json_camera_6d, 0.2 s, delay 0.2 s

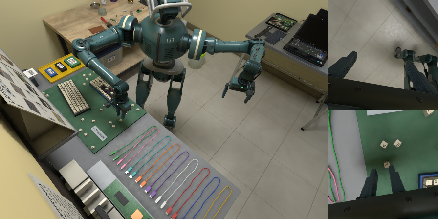R -254 34 1139, -17 69 70, -80 -51 30, 26. L 374 -61 1031, -8 60 80, -97 -23 8, 110. Base. Camera 1825, 8 -60 -80
{"right": {"position": [-0.254, 0.034, 1.139], "rotation": [-0.568, 0.514, -0.642, -0.805, -0.510, 0.304], "gripper": 0.026}, "left": {"position": [0.374, -0.061, 1.031], "rotation": [-0.237, 0.765, -0.599, -0.969, -0.234, 0.084], "gripper": 0.110}, "base": [0.000, 0.000, 0.000]}

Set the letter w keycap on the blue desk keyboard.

{"right": {"position": [-0.268, 0.051, 1.158], "rotation": [-0.593, 0.482, -0.646, -0.784, -0.529, 0.325], "gripper": 0.026}, "left": {"position": [0.374, -0.061, 1.031], "rotation": [-0.237, 0.765, -0.599, -0.969, -0.234, 0.084], "gripper": 0.110}, "base": [0.000, 0.000, 0.000]}
